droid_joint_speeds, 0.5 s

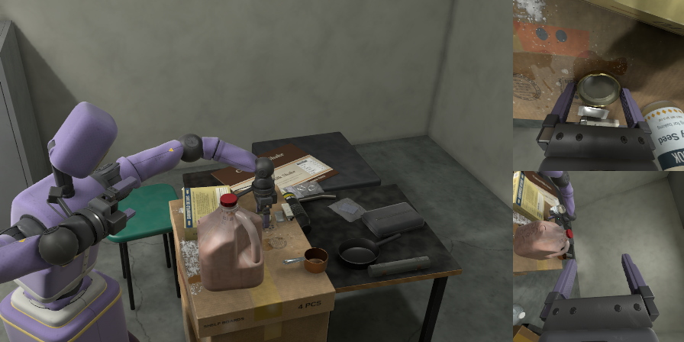R joints -17 125 64 95 14 56 -148, 385 -58 1015, 0 100 -5, 15 5 99, 68. L joints -41 112 28 56 120 -69 20, 387 487 613, 0 0 -100, -70 72 0, 68. Torso joints 55. Camera 1018 -683 1622, -41 74 -53, 87 49 1

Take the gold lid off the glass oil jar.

[0.00, 0.00, 0.00, 0.00, 0.00, 0.00, 0.00, 0.00, 0.02, -0.01, -0.01, 0.02, -0.02, 0.01, 0.01, 0.26, 0.000]
